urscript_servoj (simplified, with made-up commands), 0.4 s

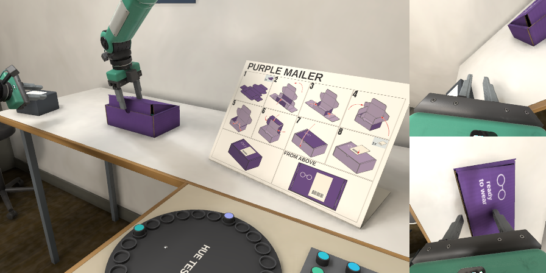R joints 80 12 -118 75 74 -55 -14, 646 -33 105, 20 -1 -98, 98 -3 20, 70. L joints 33 52 -94 112 -46 -76 61, 506 260 124, 96 9 -26, -16 -61 -78, 26. Torso joints 884. Base. Camera -111 -768 398, 80 46 -38, 50 -86 1
right: servoj([1.3975, 0.2029, -2.0675, 1.3110, 1.2962, -0.9518, -0.2430])
right: rq_move(92)
left: servoj([0.5747, 0.8996, -1.6373, 1.9489, -0.8071, -1.3202, 1.0571])
left: rq_move(195)
set_torso([0.884])
set_base([0.000, 0.000, 0.0000])

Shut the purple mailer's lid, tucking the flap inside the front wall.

right: servoj([1.3414, 0.1760, -1.9956, 1.1545, 1.5348, -1.0522, -0.4977])
right: rq_move(93)
left: servoj([0.5777, 1.0014, -1.6835, 1.9447, -0.8464, -1.3347, 0.8466])
left: rq_move(185)
